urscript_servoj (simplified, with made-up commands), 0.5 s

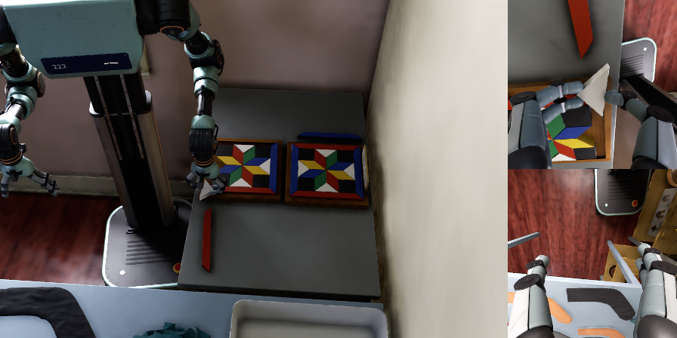R joints -27 3 135 3 -108 -88, 267 -246 168, -1 0 -100, 0 100 0, 126, tips 0 -75 146, 12 74 147, -12 74 147. L joints -36 14 118 12 -82 80, 225 283 52, -1 0 -100, -29 -96 0, 27, tips 0 24 129, 12 -20 131, -12 -19 131. Torso joints 884. Base. Camera 1317 346 1402, -65 5 -75, 9 100 -1
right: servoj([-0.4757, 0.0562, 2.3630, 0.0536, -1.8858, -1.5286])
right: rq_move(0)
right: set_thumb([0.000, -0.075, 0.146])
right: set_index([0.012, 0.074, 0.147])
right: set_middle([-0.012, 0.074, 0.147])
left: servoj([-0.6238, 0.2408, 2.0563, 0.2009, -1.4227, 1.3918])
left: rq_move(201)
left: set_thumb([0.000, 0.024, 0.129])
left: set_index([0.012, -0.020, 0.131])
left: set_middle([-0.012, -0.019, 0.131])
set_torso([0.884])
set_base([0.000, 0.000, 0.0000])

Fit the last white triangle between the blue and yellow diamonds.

right: servoj([-0.4451, 0.0644, 2.3354, 0.0634, -1.8960, -1.5232])
left: servoj([-0.5969, 0.2249, 2.0399, 0.1881, -1.4413, 1.3810])
left: rq_move(231)
left: set_thumb([0.000, 0.020, 0.128])
left: set_index([0.012, -0.015, 0.129])
left: set_middle([-0.012, -0.014, 0.129])
set_base([-0.086, 0.011, 0.1498])
